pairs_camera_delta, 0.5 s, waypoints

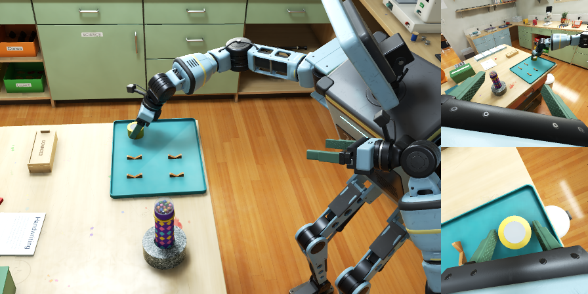R -300 -67 1683, -52 62 58, 6 -65 76, 70. L 229 5 1072, -85 -9 52, 52 -20 83, 110. Camera 1091, 6 -76 -65

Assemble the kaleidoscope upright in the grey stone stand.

R: position x=-1 y=+3 z=+3 rotation rx=+0.0 ry=-0.1 rz=+0.1 grip=-8 | L: position x=+0 y=+0 z=+0
